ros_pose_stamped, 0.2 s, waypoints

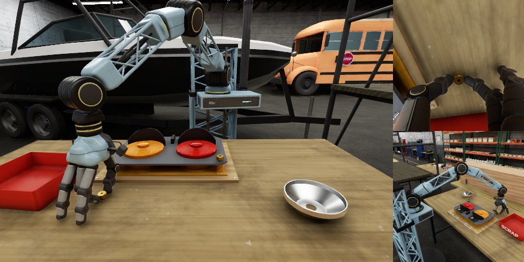R 758 -485 7, 1 0 -100, 90 -43 1, 22, tips 0 -23 176, 30 95 176, 0 22 178, -30 98 176. Base. Camera 1264 -262 341, -95 10 -31, 11 99 -1
pose: {position: {x: 0.7583, y: -0.4847, z: 0.0067}, orientation: {x: 0.846, y: 0.533, z: 0.002, w: 0.002}}
gripper: {position: 0.0224}
thumb: {thumb_x: 0.0000, thumb_y: -0.0233, thumb_z: 0.1756}
index: {index_x: 0.0303, index_y: 0.0949, index_z: 0.1765}
middle: {middle_x: 0.0000, middle_y: 0.0224, middle_z: 0.1783}
ring: {ring_x: -0.0303, ring_y: 0.0977, ring_z: 0.1755}
base: {forward: 0.0000, left: 0.0000, turn_left: 0.000}

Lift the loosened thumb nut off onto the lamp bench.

pose: {position: {x: 0.7585, y: -0.4848, z: 0.0065}, orientation: {x: 0.842, y: 0.540, z: 0.002, w: 0.002}}
gripper: {position: 0.0237}
thumb: {thumb_x: 0.0000, thumb_y: -0.0258, thumb_z: 0.1756}
index: {index_x: 0.0303, index_y: 0.0948, index_z: 0.1765}
middle: {middle_x: 0.0000, middle_y: 0.0234, middle_z: 0.1778}
ring: {ring_x: -0.0303, ring_y: 0.0979, ring_z: 0.1754}
base: {forward: 0.0001, left: 0.0000, turn_left: 0.000}
